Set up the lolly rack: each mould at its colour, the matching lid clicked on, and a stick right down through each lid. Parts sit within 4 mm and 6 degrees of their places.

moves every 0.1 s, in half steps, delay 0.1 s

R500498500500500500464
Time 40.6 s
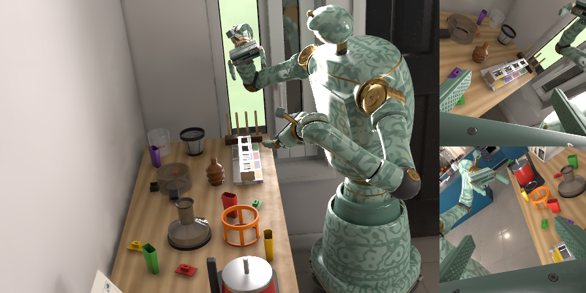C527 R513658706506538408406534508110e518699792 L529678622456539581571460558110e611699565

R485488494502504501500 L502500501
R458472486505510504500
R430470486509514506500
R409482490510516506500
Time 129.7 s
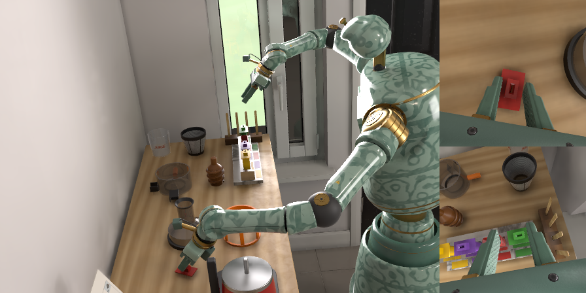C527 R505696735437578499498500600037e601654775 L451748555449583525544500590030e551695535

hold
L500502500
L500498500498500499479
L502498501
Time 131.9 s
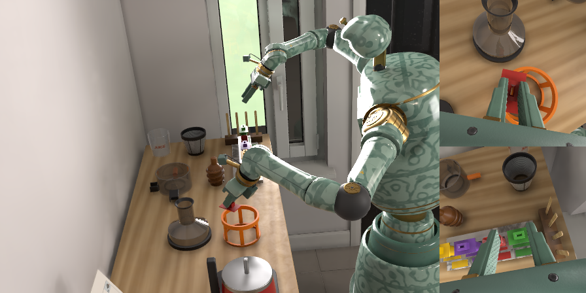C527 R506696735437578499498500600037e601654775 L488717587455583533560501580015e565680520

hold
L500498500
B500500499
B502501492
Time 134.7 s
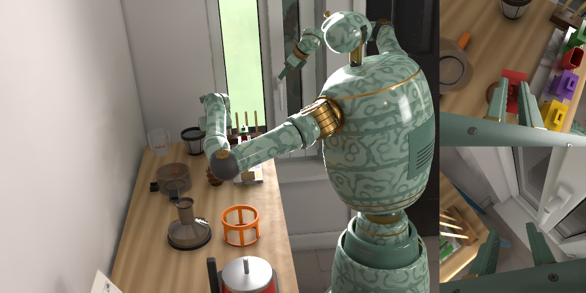C527 R549696790445578530549500587037e651654777 L477709684485583554597500526015e487683585

L577500560500516500500
L578508559501518498500
L578516559501518498500
L576524558500516500500
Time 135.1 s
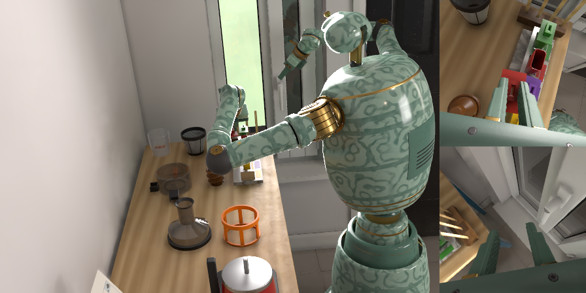C527 R549696790445578530549500587037e651654777 L495710699494583555599500511015e484689605

L569532555500516500500
L555540547502512501500
L538542534
L519526518
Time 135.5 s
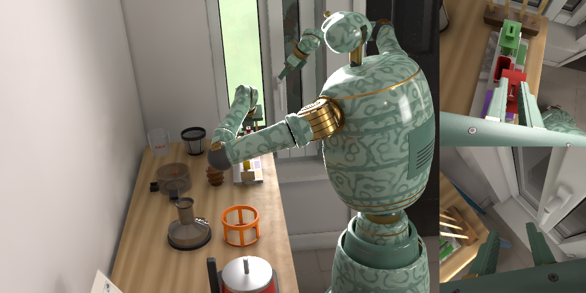C527 R549697790445578530549500587037e651654777 L508717710499583555600500502015e485693615

hold
hold
hold
hold
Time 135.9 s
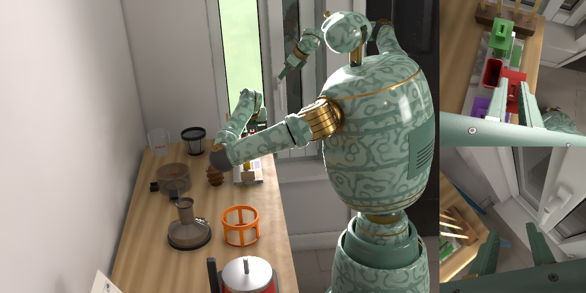C527 R549696790445578530549500587037e651654777 L510720712499583556600500502015e485695617

L476506518498500499500
L455512534
L460514530
L476514518500498500500
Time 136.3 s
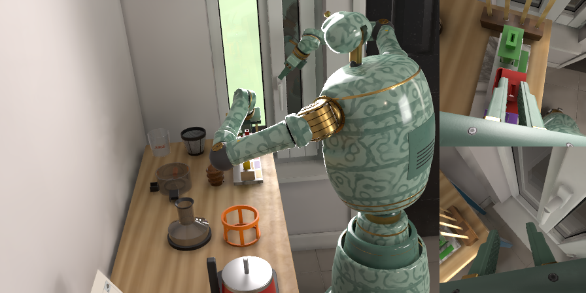C527 R549697790445578530549500587037e651654777 L504722717499584555600500502015e486695620

L488514508
L497512501
L501510498
L501510498
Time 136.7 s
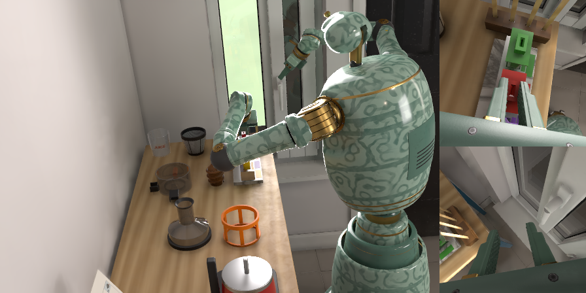C527 R549696790445578530549500587037e651654777 L501726719499584555600500503015e486697620

L502510501
L502508501
L502512501498500499500
L502516501
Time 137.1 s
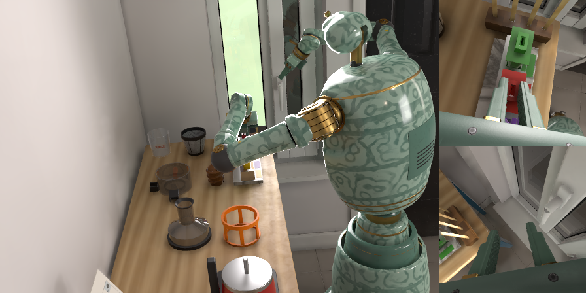C527 R549696790445578530549500587037e651654777 L501726719499583555600500503015e487697620

hold
L502514501
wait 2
L500508500
L501502498499500497512
L501500498
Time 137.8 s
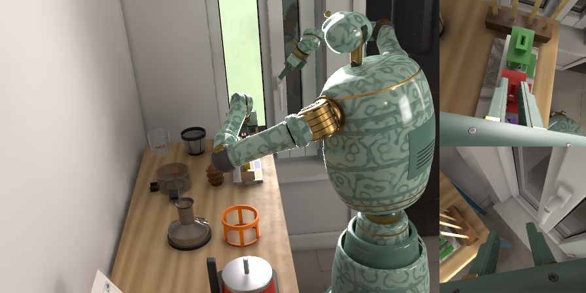C527 R549696790445578530549500587037e651654777 L501727719498583555600500503015e486697620

L503500499500500500500
hold
R498500495500502500490 L501494498
R481506482502516501500 L494472489
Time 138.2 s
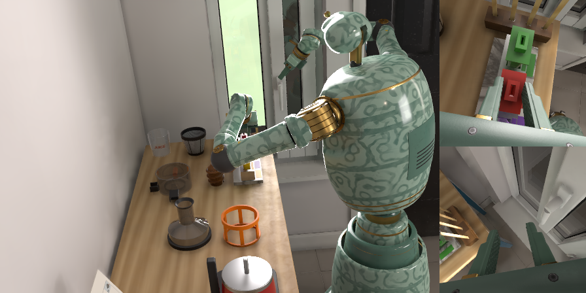C527 R549696790445578530549500587037e651654777 L502727719499583555600500503027e486698620

R462512466501530503500 L483450478503502499500
R453514456501536503500 L455454467506504500500
R452514453504538501500 L430468460506504500500
R452514453504538501500 L420472458506504500500
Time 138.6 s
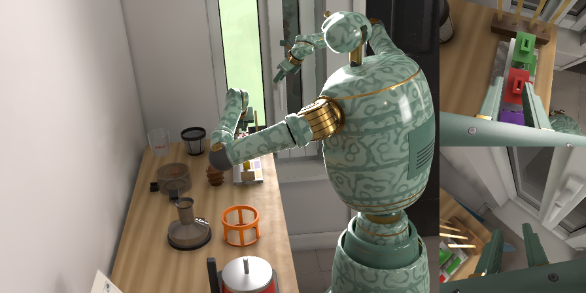C527 R542699784451577540564501577027e639651777 L497719715500582557600500501027e485694615

R454512454501538503500 L420472458508504501500
R456512455501538503500 L430480464506502500500
R454512452504538501500 L444490474
R454512452504538501500 L469496486
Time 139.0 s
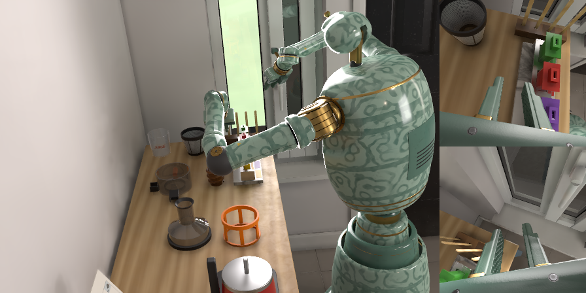C527 R531702774464576554584501555027e617648772 L480713706501579561600500498027e484690603

R454512452502538501500 L490498494
R456512453502538501500
R456510453504538501500 L502498501
R455510450504536501500
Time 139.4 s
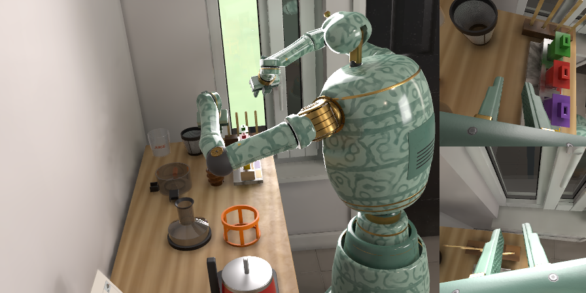C527 R521706763482575563596500528027e595648759 L476713704501579561600500498027e484689601

R455514450502534501500
R456520455502524501500
R459526462501514503500
R476518478
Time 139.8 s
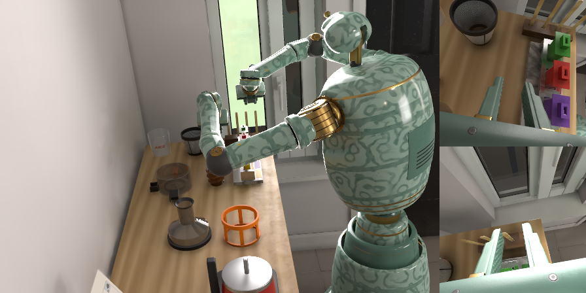C527 R510710751499574567600499502027e575654739 L476713704501579561600500498027e484689602

hold
hold
hold
R496524516500498500497
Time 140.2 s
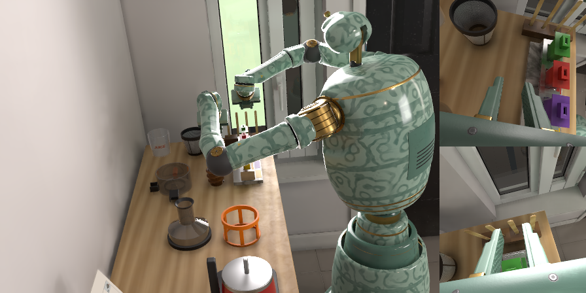C527 R508712750500574567600500500027e575655738 L476713704501579561600500498027e484689602

R493550529
R496552533
R499538530
R501524524
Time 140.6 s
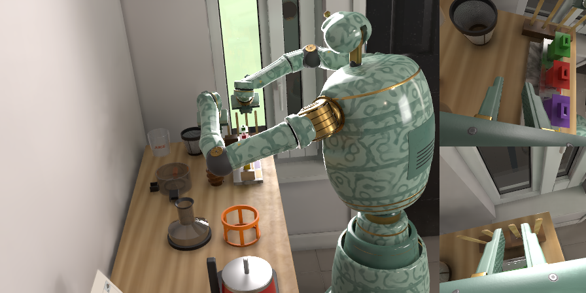C527 R507721756499574567600500501024e574662740 L476713704501579561600500498027e484689602

R502516518
R501510509503500499500
hold
hold
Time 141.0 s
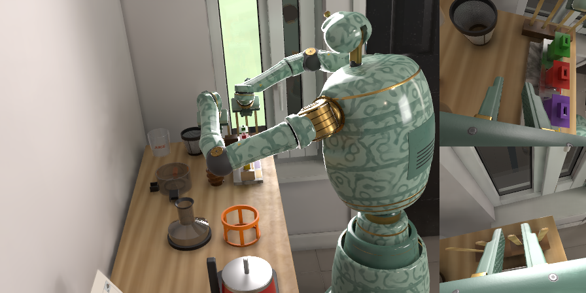C527 R507725759500574567600500501024e575664740 L476713704501579561600500498027e484689602

R503496499500500500484
hold
hold
R500500500
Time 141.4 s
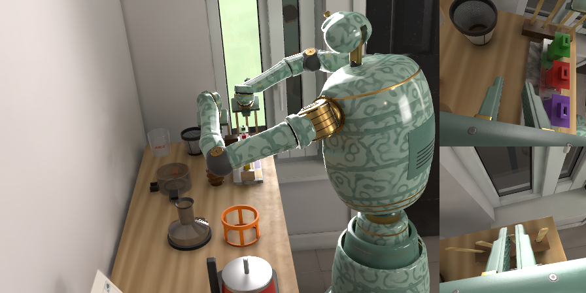C527 R507724759500574568600499501009e575664740 L476713704501579561600500498027e484689602

R500500500499500502497
R501498498499500502506
hold
hold
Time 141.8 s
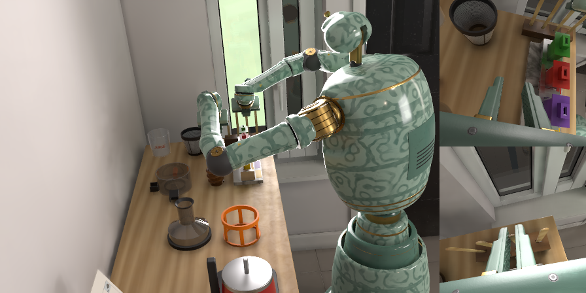C527 R507724759499574567600500501009e575664740 L476713704501579561600500498027e484689602

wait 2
R501462498
R501428496500496500500
R500426496498486499500
R496442494499474497500e525448518
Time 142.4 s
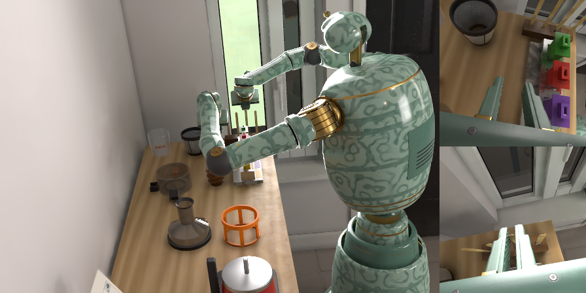C527 R507715758497574567600500504009e576659741 L476713704501579561600500498027e484689602

R495450491501466498500e530448522
R497452486500464500500e531454525
R498456482498464499500
R497458480498464499500
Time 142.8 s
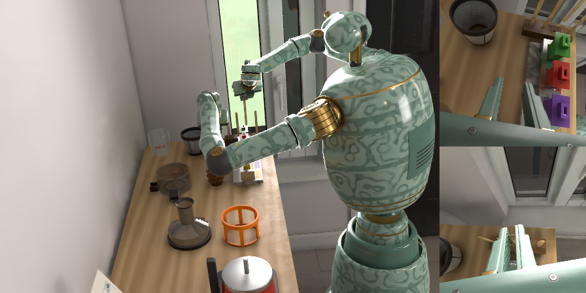C527 R506702755478574563595500533009e583646747 L476713704501579561600500498027e485689602

R497458475498462499500
R498460471498462499500
R498462467498464499500
R499464465498464499500
